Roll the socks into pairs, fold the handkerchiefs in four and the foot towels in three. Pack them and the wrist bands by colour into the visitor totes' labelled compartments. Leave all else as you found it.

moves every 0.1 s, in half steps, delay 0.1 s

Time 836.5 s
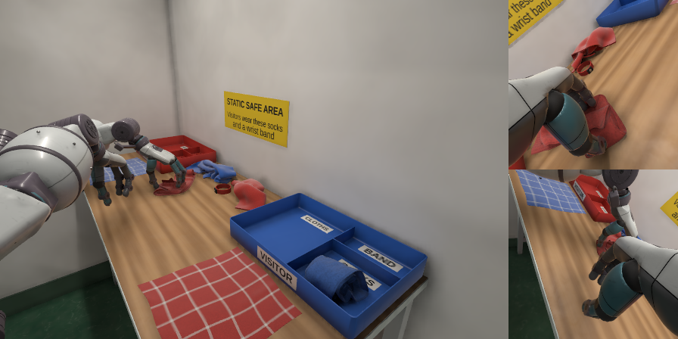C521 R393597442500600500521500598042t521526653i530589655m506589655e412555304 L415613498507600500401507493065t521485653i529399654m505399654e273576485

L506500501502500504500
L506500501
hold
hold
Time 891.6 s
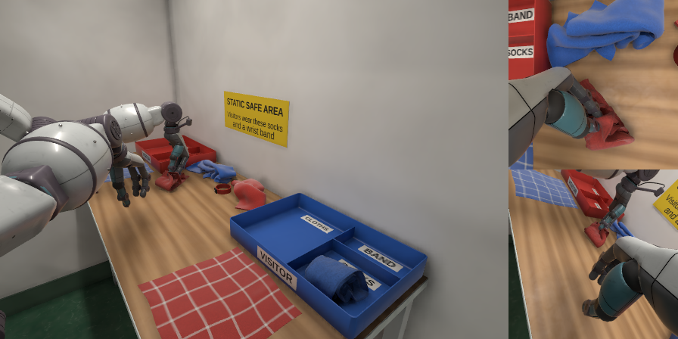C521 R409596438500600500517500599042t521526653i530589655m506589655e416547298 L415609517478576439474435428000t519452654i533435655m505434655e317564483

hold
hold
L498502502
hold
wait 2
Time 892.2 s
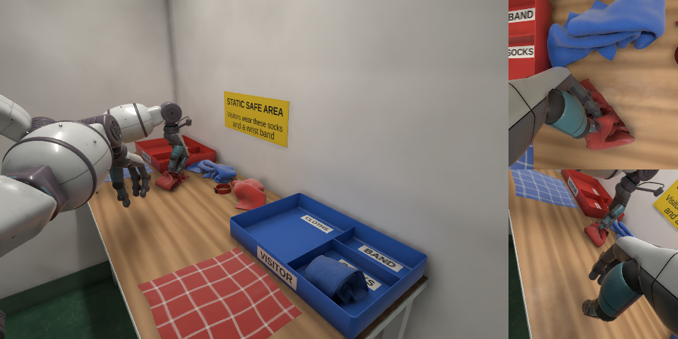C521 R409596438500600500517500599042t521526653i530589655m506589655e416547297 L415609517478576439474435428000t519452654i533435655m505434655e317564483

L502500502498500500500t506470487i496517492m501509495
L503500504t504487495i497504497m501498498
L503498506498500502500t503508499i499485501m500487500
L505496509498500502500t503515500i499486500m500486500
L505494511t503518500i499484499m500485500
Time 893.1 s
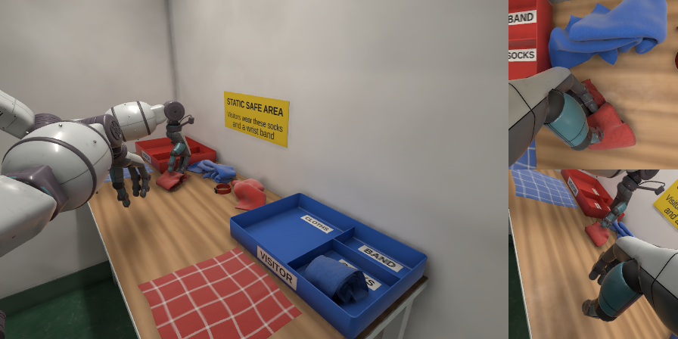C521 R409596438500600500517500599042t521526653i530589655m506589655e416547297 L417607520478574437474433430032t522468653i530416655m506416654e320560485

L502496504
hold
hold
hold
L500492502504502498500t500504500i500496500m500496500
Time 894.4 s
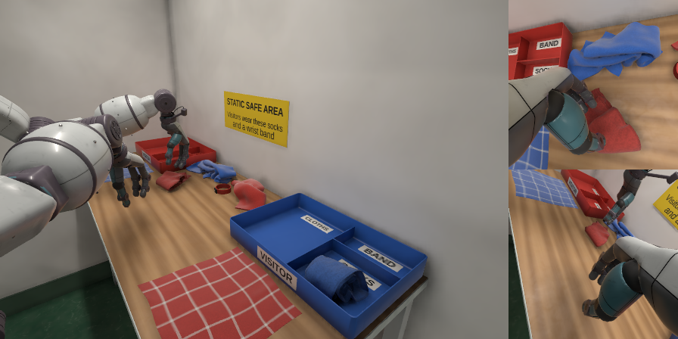C521 R409596438500600500517500599042t521526653i530589655m506589655e416547297 L417598521484590459467456417055t521480653i530404655m506404654e311566485

L496484481521504492500
L494486481519504492500e468514500
L492488479519504492500
L491494475519504490500
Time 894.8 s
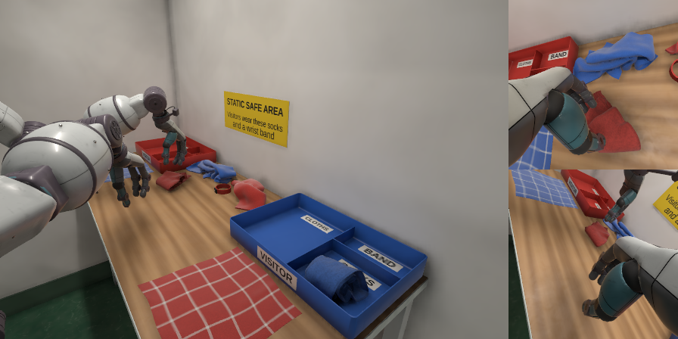C521 R409596438500600500517499599042t521526653i530589655m506589655e416547297 L416595518488596473463471412055t521480653i530404655m506404654e304569484

L492498469519506490500
L490502467519506490500
L490502469521506491500
L488504466519506492500
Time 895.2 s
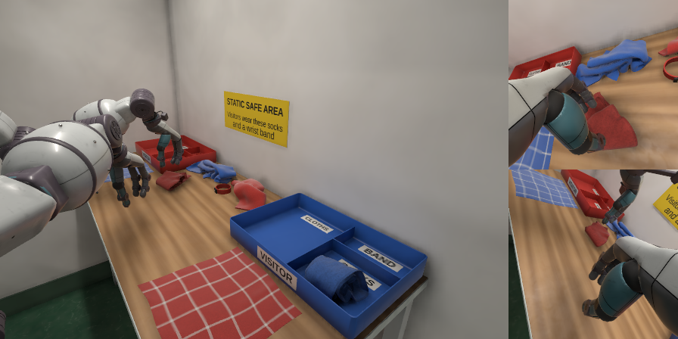C521 R409596438500600500517500599042t521526653i530589655m506589655e416547297 L414595512495599489457488410055t521480653i530404655m506404654e296574481

L488504466519506492500
L489504471517504492500
L491504475515504492500
L494502481513504494500
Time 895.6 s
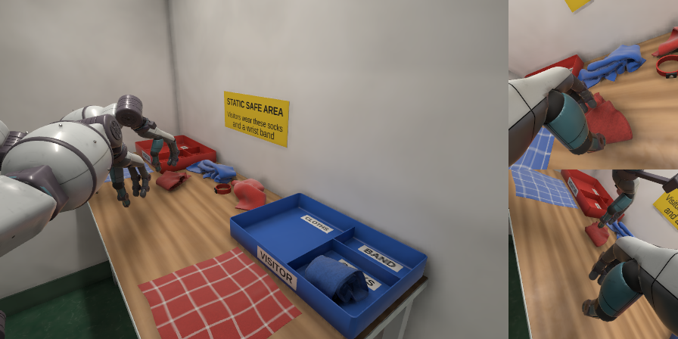C521 R409596438500600500517500599042t521526653i530589655m506589655e416547297 L412595506501600501454502411056t521480653i530404655m506404654e289577479

L496504485509504495500
L497502492504502498500
hold
hold
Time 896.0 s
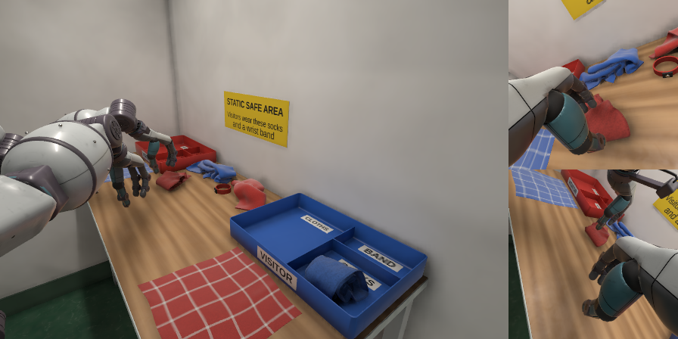C521 R409596438500600500517500599042t521526653i530589655m506589655e416547297 L411596504503600506453507412056t521480653i530404655m506404654e286578479

hold
L498508500502500498500
L496518500506500497500
L492528497509502495500
L492532497511502493500
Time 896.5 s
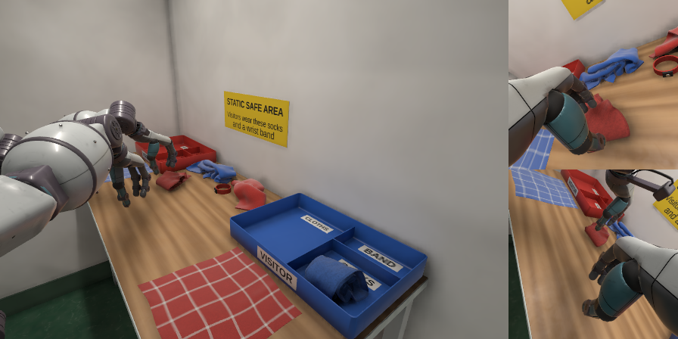C521 R409596438500600500517500599042t521526653i530589655m506589655e416547297 L411598504504600509453510412056t521480653i530404655m506404654e283579478

L492536499513502492500e464508496
L492538499513502492500e464508496
L492536499513502492500e466508494
L492536497513502492500e469508490
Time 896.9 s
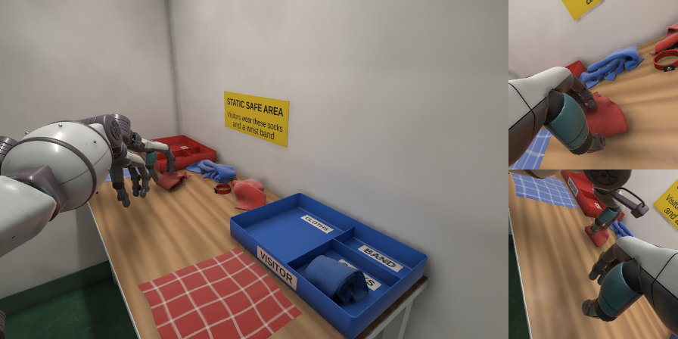C521 R409596438500600500517500599042t521526653i530589655m506589655e416547297 L410605504510598517452520415056t521480653i530404655m506404654e277581476

L494528499511502493500
L494520497506502497500
L496510500502500498500
L500504500
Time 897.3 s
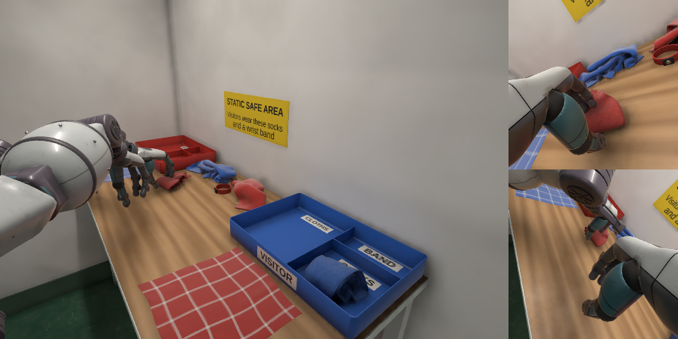C521 R409596438500600500517500599042t521526653i530589655m506589655e416547297 L408611504513596523452527417056t521480653i530404655m506404654e273582475

hold
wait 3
L500502502
L500504502
L500506502
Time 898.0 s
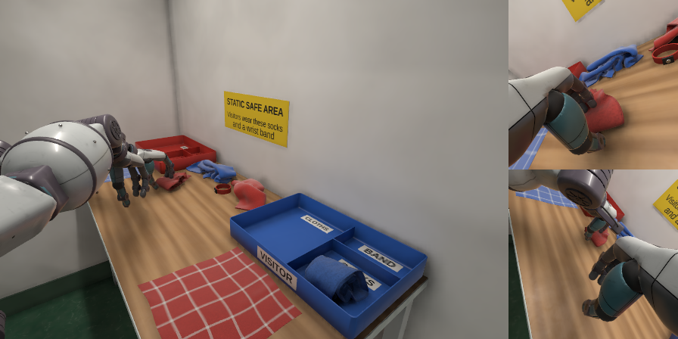C521 R409596438500600500517500599042t521526653i530589655m506589655e416547297 L408611505514596523452527416056t521480653i530404655m506404654e273582475

hold
L502504500
L502504500
hold
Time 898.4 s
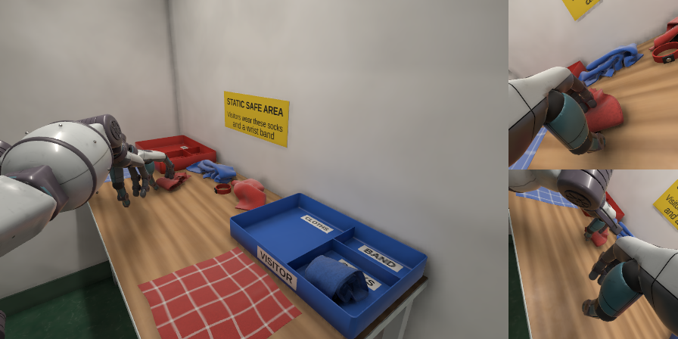C521 R409596438500600500517500599042t521526653i530589655m506589655e416547297 L409612505514596523452527416056t521480653i530404655m506404654e273582475

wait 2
Lt500496500i500503500m500502500
L500500502t500493500i500505500m500505500
Li500505500
L502502502t500496500i500505500m500504500
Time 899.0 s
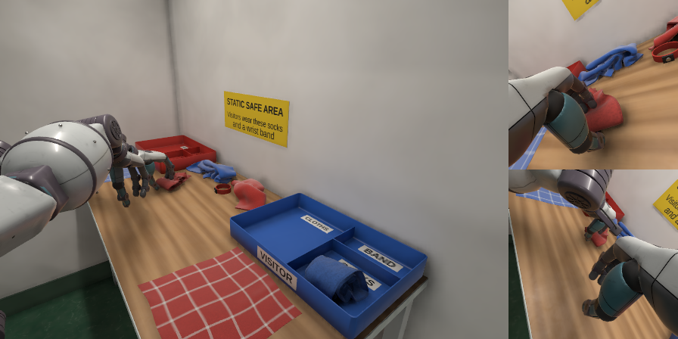C521 R409596438500600500517500599042t521526653i530589655m506589655e416547297 L409612505514596523452527416047t521475653i530407655m506407654e273582475

L502502502t500497500i500505500m500504500
Lt500497500i500505500m500504500
L500500502t500497500i500506500m500504500
L502502502t500496500i500506500m500504500
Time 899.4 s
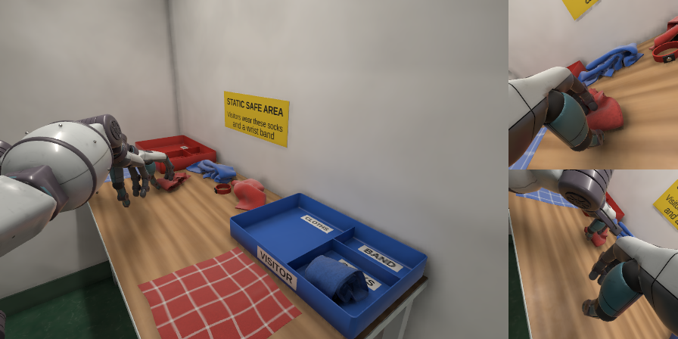C521 R409596438500600500517500599042t521526653i530589655m506589655e416547297 L409612505514596523452527416039t522471653i530413655m506412654e273582475

L502504504502500500500t500496500i500506500m500504500
L502504504t500496500i500506500m500504500
L502504502t500496500i500507500m500505500
L502504502t500496500i500507499
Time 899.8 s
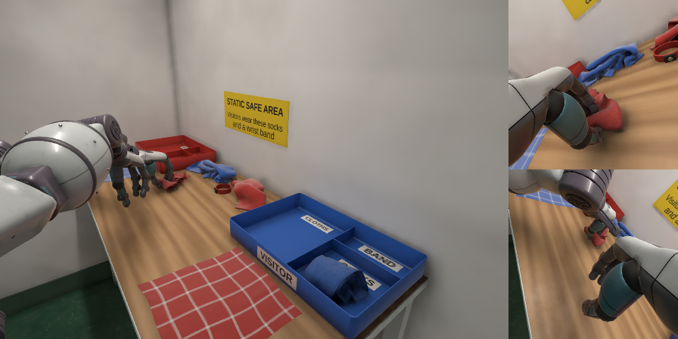C521 R409596438500600500517500599042t521526653i530589655m506589655e416547297 L409613506514596524452528417029t522467653i530419655m506416654e273582475

Lt500496500i500508499m500505500
L500504502t500495500i500507499m500505500
L500504502t500495500i500506500m500505500
L502506502t500495500i500506500m500505500
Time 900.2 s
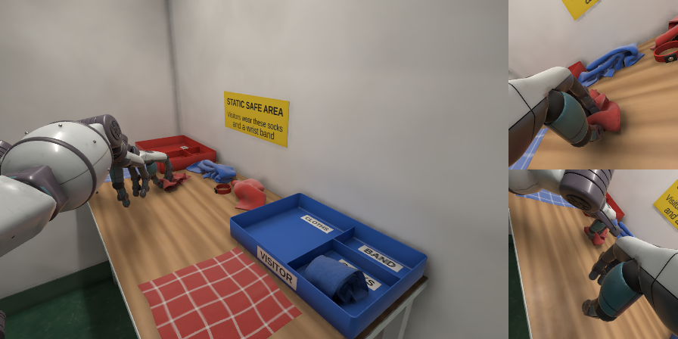C521 R409596438500600500517500599042t521526653i530589655m506589655e416547297 L409613506514596525452528417019t522463654i530426655m506421655e273582475

L502506502t500494500i500507500m500505500
Lt500494500i500509499m500506500
Lt500493499i500503498m500506499
Lt500497499m500506499
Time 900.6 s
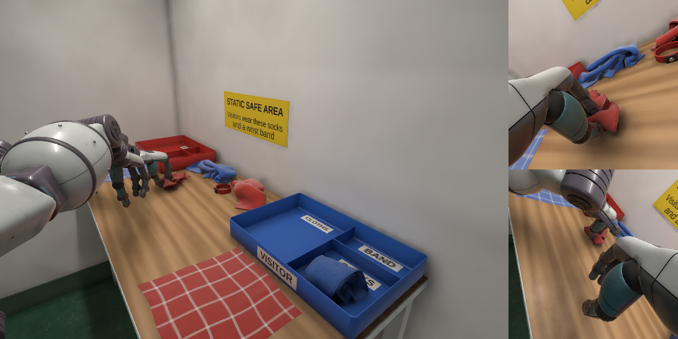C521 R409596438500600500517500599042t521526653i530589655m506589655e416547297 L410612507514596525452528417012t522460654i530430656m506426655e274582475

Lt500493498i499507498m500502499
Lt501481494i499516495m501505497
Lt503470489i499523492m501509496
L498506500t504466486i499525489m501511495
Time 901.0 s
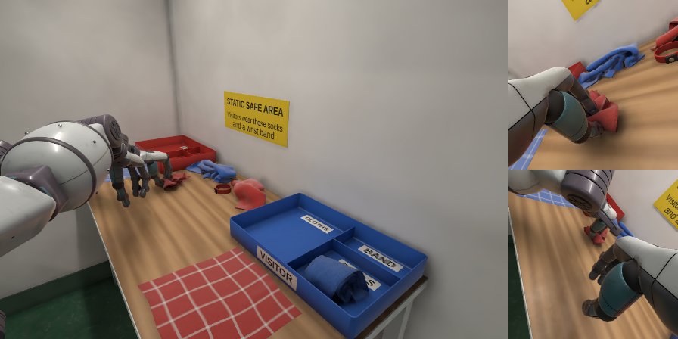C521 R409596438500600500517500599042t521526653i530589655m506589655e416547297 L410613507514596525452528417007t522457653i530431655m506428654e274582475

hold
hold
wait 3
R502494502 L500500500
L500496500498500502500
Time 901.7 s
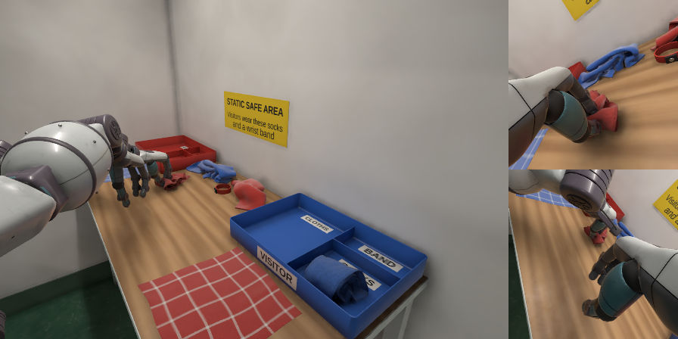C521 R409595438500600500517500599042t521526653i530589655m506589655e417547298 L410612507514596525452528417006t522456653i530431656m506429654e274582475

L500492500496500503500
L500484500493498505500
L500476500491498505500
L500474498491498505500
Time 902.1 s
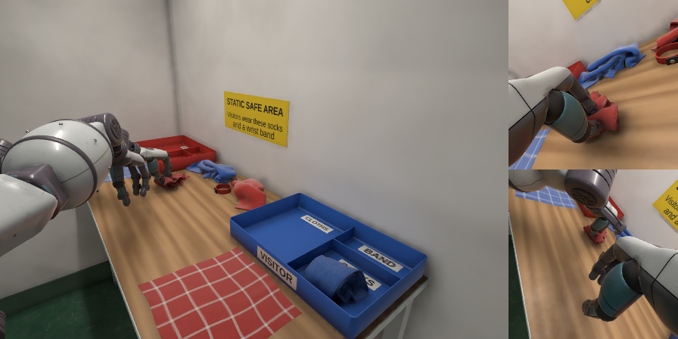C521 R409595438500600500517500599042t521526653i530589655m506589655e417547298 L410609507511597521452524415005t522456653i530431655m506429654e276581476

L500474498491498505500
L500476498489498505500
L500478498489498507500
L500482498489498507500
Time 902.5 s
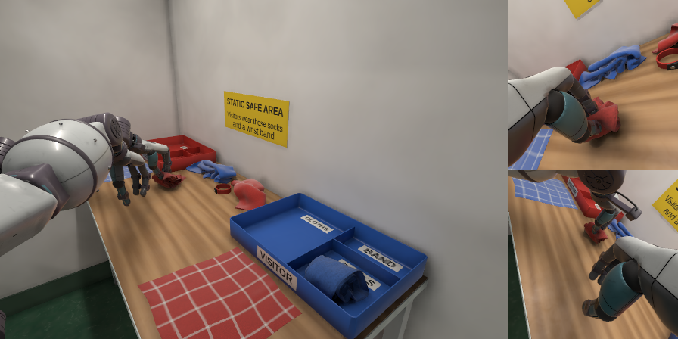C521 R409595438500600500517500599042t521526653i530589655m506589655e417547298 L409604506508599514453516413005t522456653i530431655m506430654e279580477

L500482498491498505500
L500484498491496505500
L500484498491496505500
L500488500494498503500
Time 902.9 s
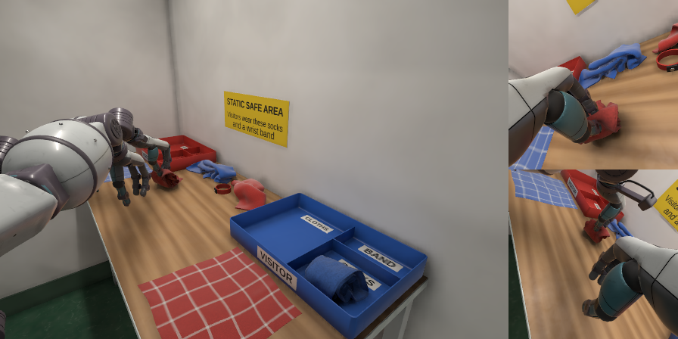C521 R409595438500600500517500599042t521526653i530589655m506589655e417547298 L409600505504600508454509411005t522456653i530432655m506430653e283580477

L498492500496500503500e507494509
hold
hold
hold
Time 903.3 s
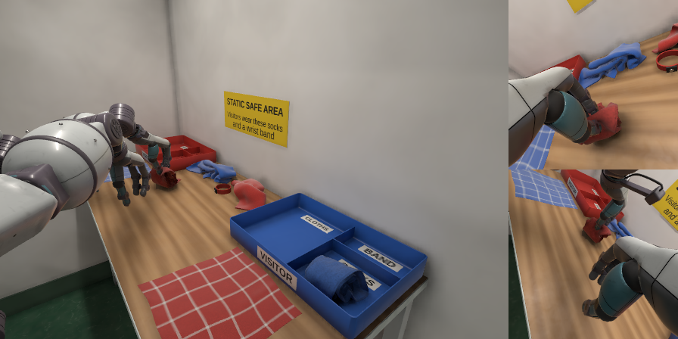C521 R409595438500600500517500599042t521526653i530589655m506589655e417547298 L409599505503600506454506411005t522456653i530432655m506430653e284579478

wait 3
L502500502498498502500
L503500504494498503500
L503500508492498503500
L503502508492498503500
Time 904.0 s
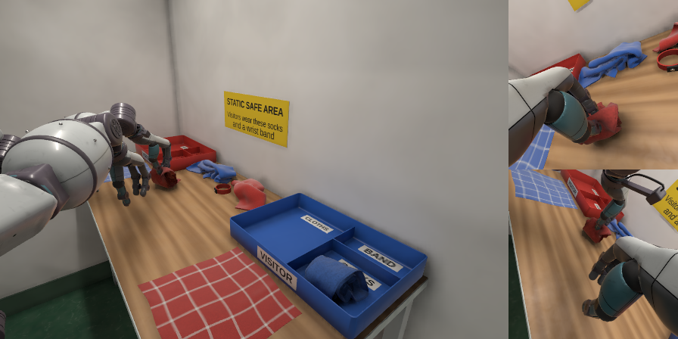C521 R409595438500600500517500599042t521526653i530589655m506589655e417547298 L409599505501600503455503411005t522456653i530432655m506430653e285579478

L503502510489498505500
L505502509489498505500
L505500511489498505500
L505502511489498505500
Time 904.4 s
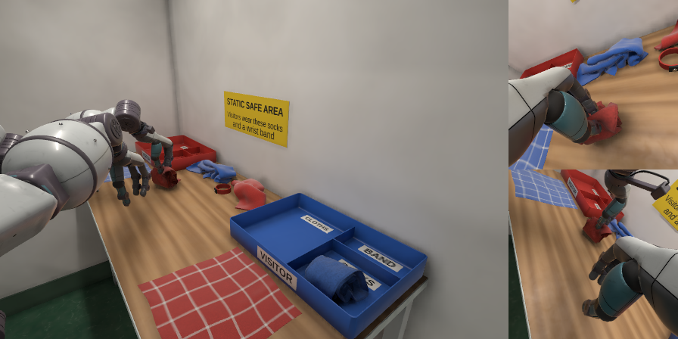C521 R409595438500600500517500599042t521526653i530589655m506589655e417547298 L410600507498600496457496410005t522456653i530432655m506430653e289578478

L505500513489498505500
L503500510489498505500
L503502510489498505500
L505500511489498505500
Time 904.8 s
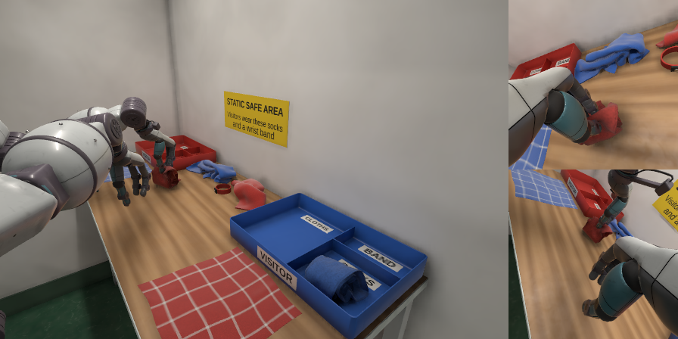C521 R409595438500600500517500599042t521526653i530589655m506589655e417547298 L410600509495599488458487410005t522456653i530432655m506430653e292576479

L505500511489498505500
L505500511489498505500
L503504510489498505500
L503502512489498505500
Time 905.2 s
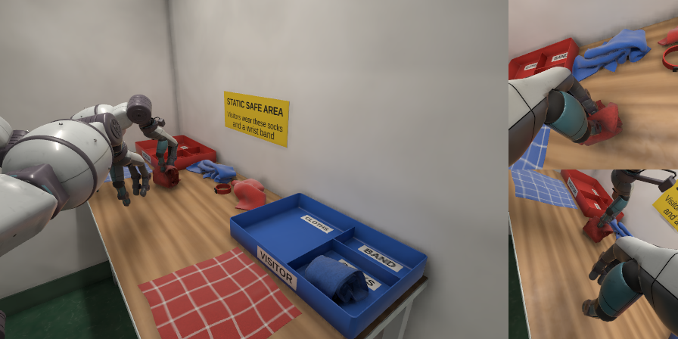C521 R409595438500600500517500599042t521526653i530589655m506589655e417547298 L411600511492598480460479411005t521456653i530432655m506430653e296575480

L503502512489498505500
L505502513489498505500
L505506511489498505500
L505504511489498505500
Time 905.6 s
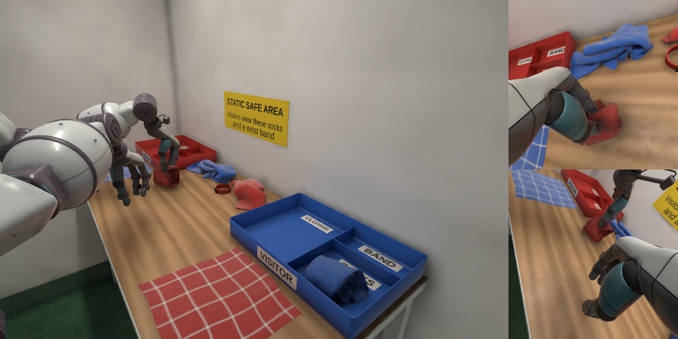C521 R409595438500600500517500599042t521526653i530589655m506589655e417547298 L412601513489596473462471412005t521456653i530432655m506430653e300573481

L503504510489498505500
L503504512489498505500
L503506512489498505500
L505504511489498505500
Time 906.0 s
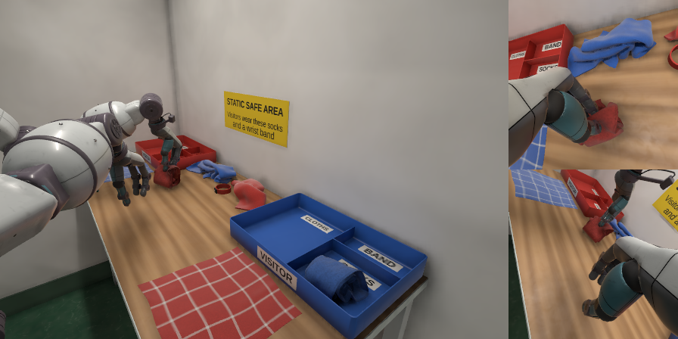C521 R409595438500600500517500599042t521526653i530589655m506589655e417547298 L412602515486593465465462414005t521456653i530432655m506430653e304571482

L505504511489498505500
L503504512489498505500
L503506512489498505500i499524490
L505504513490498503500
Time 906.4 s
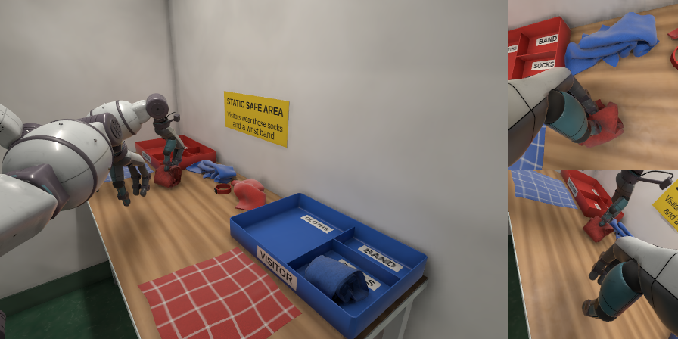C521 R409595438500600500517500599042t521526653i530589655m506589655e417547298 L413603517483589458467455417005t521456653i530432655m506430653e307569483

L505506511490498503500
L503506510489498505500t505467487m500508497
L503506510489498505500
L505506513489498505500i503524490
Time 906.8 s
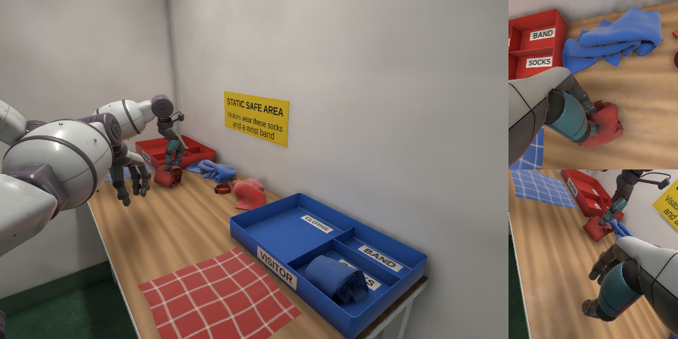C521 R409595438500600500517500599042t521526653i530589655m506589655e417547298 L414604519481585451470447421004t520457653i526433655m506431653e311566484

L503510512489498505500i503524490
L505510513489500505500t506465486m501508497
L505510513490500503500i503524490
L503510512490498503500i502525490
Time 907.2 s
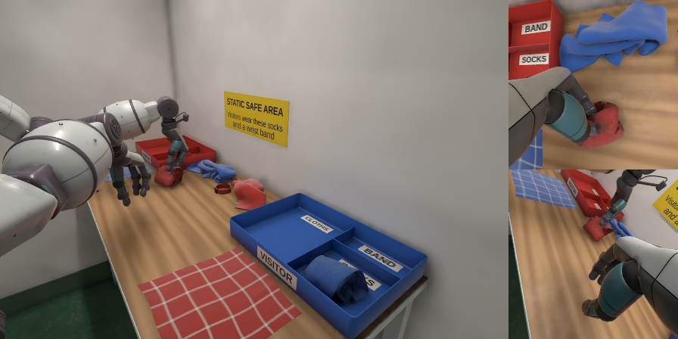C521 R409595438500600500517500599042t521526653i530589655m506589655e417547298 L415605521479580444472440425004t520457654i526433655m506432653e315563485

L503510510490498503500m500508496
L503506508492498503500i500525489
L501506506494500503500
L501504506496500502500
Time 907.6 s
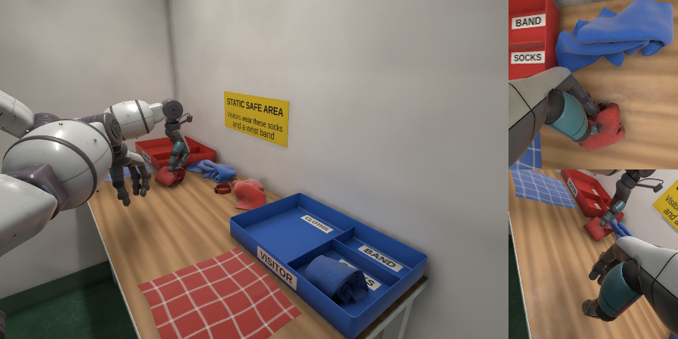C521 R409595438500600500517500599042t521526653i530589655m506589655e417547298 L415607523478575438475434429004t522457654i531434656m506432653e319560486

L502502504t504464485
hold
hold
hold
hold
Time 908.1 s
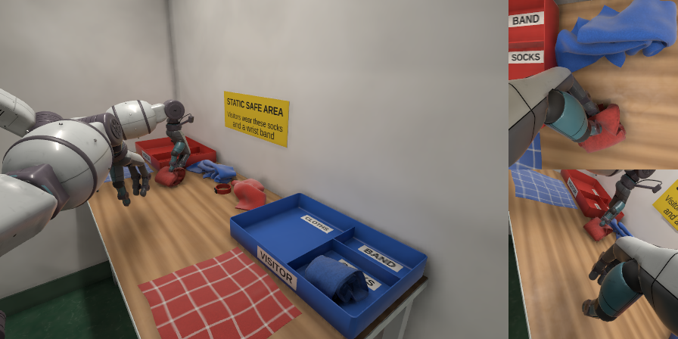C521 R409595438500600500517500599042t521526653i530589655m506589655e417547298 L415607524478574437475433430004t522457654i531434656m506432653e319560486

L502500502t503468488i498521491m501506497
L502500504t501484494i499506496m500498499
L503500506t500503499i499488500m500488501
L501500508t500510499i500484500m500486501
L503498508t500513500i500483499m500488501
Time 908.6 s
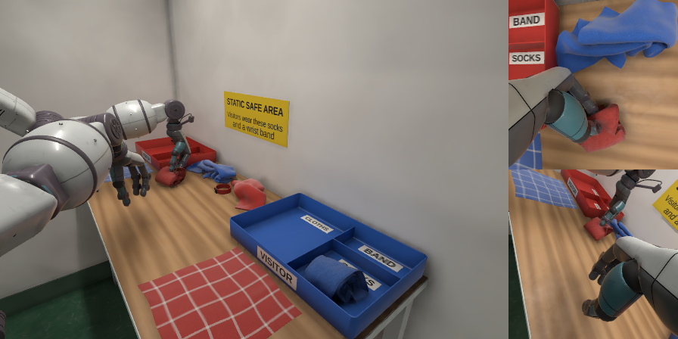C521 R409595438500600500517500599042t521526653i530589655m506589655e417547298 L416607525478574437475433430012t521458653i530427655m506424654e320559487

L503498510i500491498m500494500
L503496508t500503500i500498499m500499500
L501494508t500499500
hold
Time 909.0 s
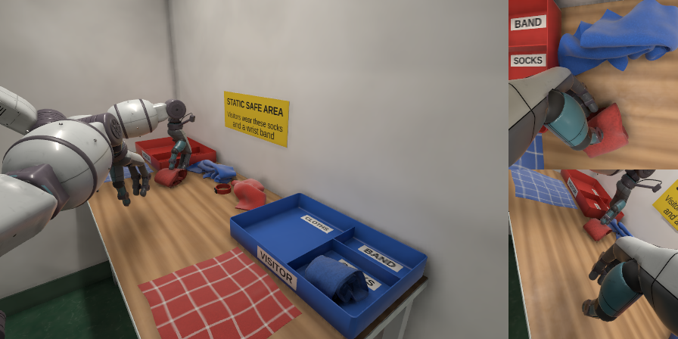C521 R409595438500600500517500599042t521526653i530589655m506589655e417547298 L416607526478574437475433430032t521468653i530416654m506416654e321557488

L502496502
hold
hold
hold
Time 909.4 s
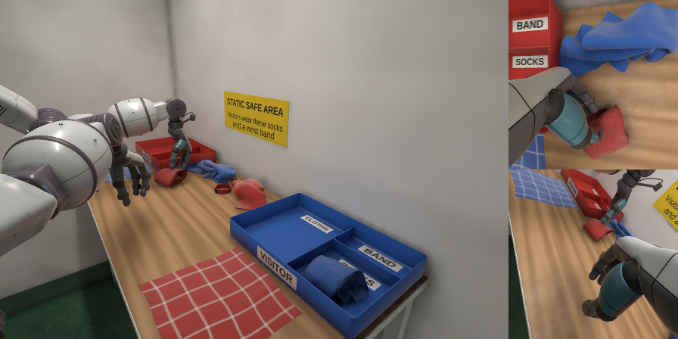C521 R409595438500600500517500599042t521526653i530589655m506589655e417547298 L416606527478574437475433430030t521467653i530416654m506416654e321557488

hold
hold
L500494504504500500500t500503500i500498500m500498500
L501486506508502499500t500506500i500494500m500494500
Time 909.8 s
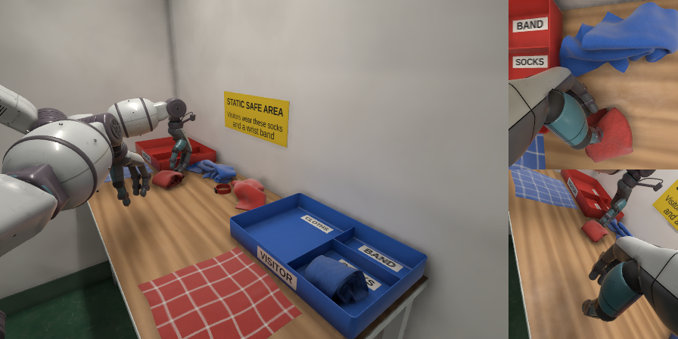C521 R409595438500600500517500599042t521526653i530589655m506589655e417547298 L416606527478575437475433430031t521467653i530416654m506416654e321557488

L501476508513502495500t500509500i500491500m500491500
L501474508515500494500t500511500i500490500m500490500
L501474506517500494500t500511500i500490500m500489500
L502474502517502494500t500511500i500489500m500489500
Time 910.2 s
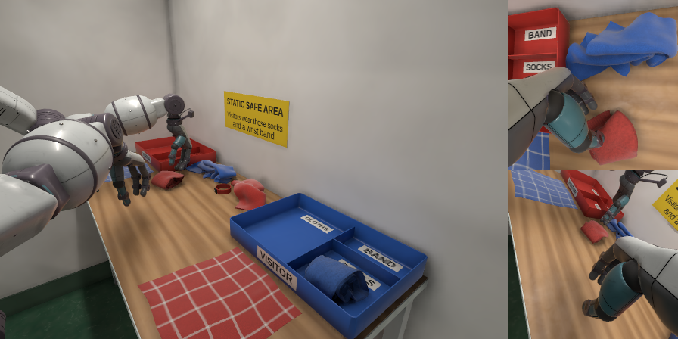C521 R409595438500600500517500599042t521526653i530589655m506589655e417547298 L417601529480581445472441424052t521478653i530406654m506406654e318559488

L500478498517504494500t500511500i500489500m500489500e475512505
L497482492517504494500t501511500i500489500m500489500e471514503
L497482490517502494500t501511500i500489500m500489500
L497480492517502492500t500511500i500489500m500489500
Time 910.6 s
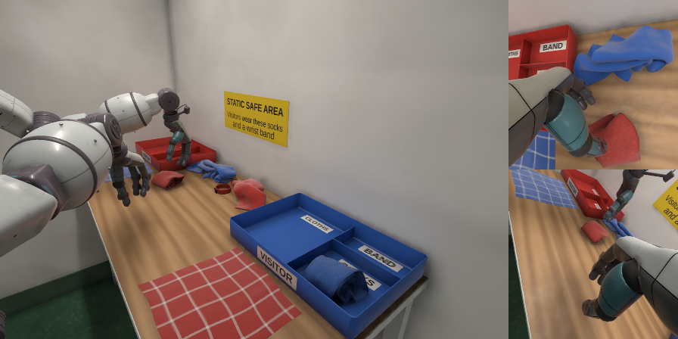C521 R409595438500600500517500599042t521526653i530589655m506589655e417547298 L417597529482588456468453418080t521492653i530391654m506391655e312562489

L497484490517504494500t500512500i500490500m500490500
L497486490517504494500t500512500i500490500m500490500
L497484490517504494500t500511499i500491500m500490500
L495486489517504492500t500508499m500490500
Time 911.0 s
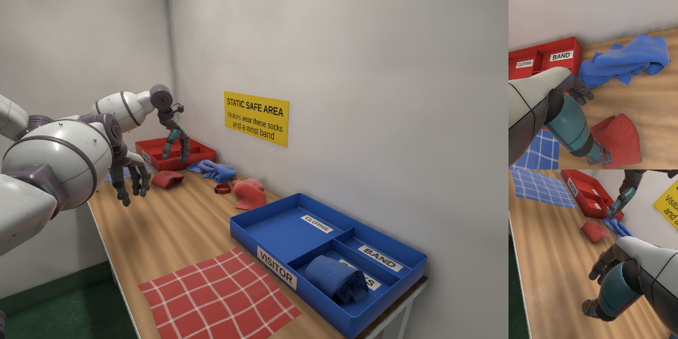C521 R409595438500600500517500599042t521526653i530589655m506589655e417547298 L416594527486594468464466413110t521507653i530377655m506378655e307565488

L494490487515504492500t500505499i500495499
L492494485515502494500
L492494485517502494500
L490498483517504492500
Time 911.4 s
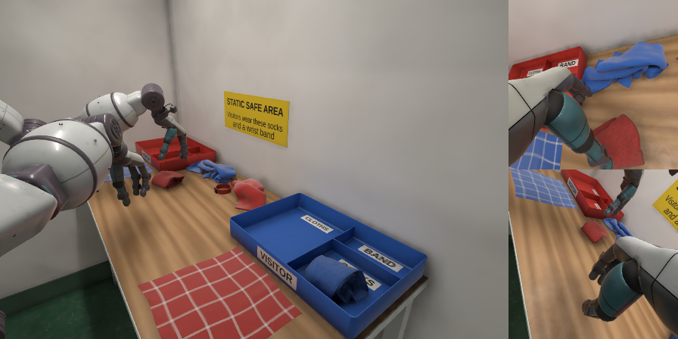C521 R409595438500600500517500599042t521526653i530589655m506589655e417547298 L415592525491598480461478411119t521514652i530370654m506370655e301568487

L490500483517504492500
L490498483515504492500
L492498485515504494500
L492500487513502495500
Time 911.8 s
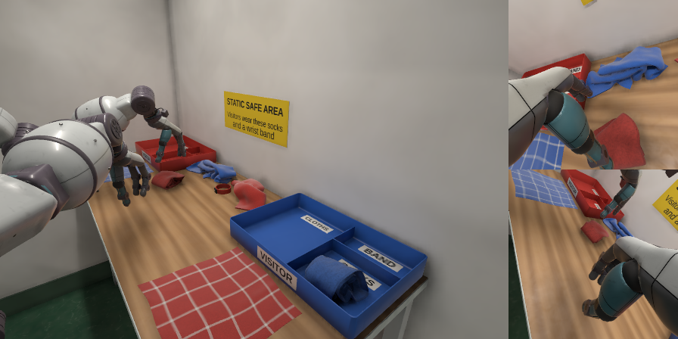C521 R409595438500600500517500599042t521526653i530589655m506589655e417547298 L413591522497600493457492410119t521514652i530370653m506370655e294571486

L495500489511502495500
L497498492506502497500
hold
hold
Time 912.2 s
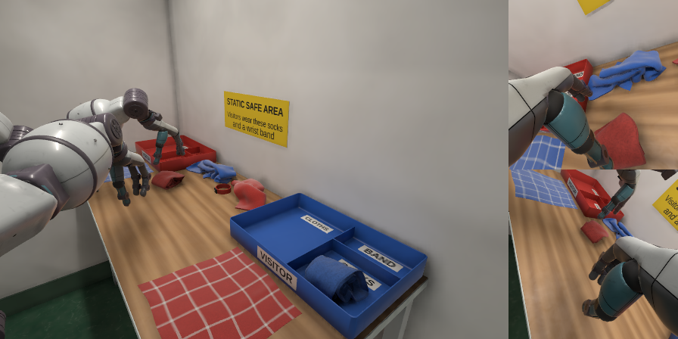C521 R409595438500600500517500599042t521526653i530589655m506589655e417547298 L412591520499600499456499410119t521514652i530370653m506370655e291573485

L500500500500500500500
hold
L500502500
L498504498
L498508496
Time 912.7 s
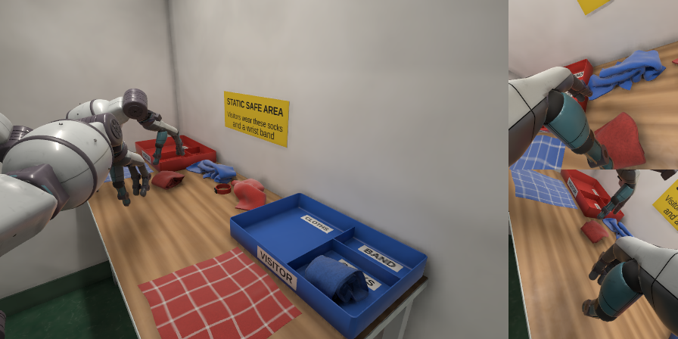C521 R409595438500600500517500599042t521526653i530589655m506589655e417547298 L412591520499600499456499410119t521514652i530370653m506370655e291573485

L499510494
L499510494
L497510494502500498500
L497510494
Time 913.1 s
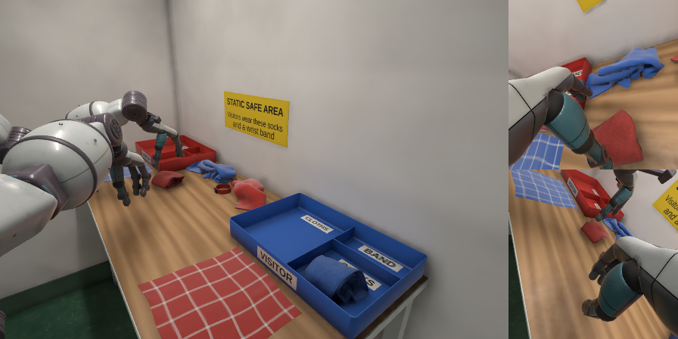C521 R409595438500600500517500599042t521526653i530589655m506589655e417547298 L412593519500600500456500410119t521514652i530370653m506370655e290574484

L497512494
L499510494
L499510494
L499510494
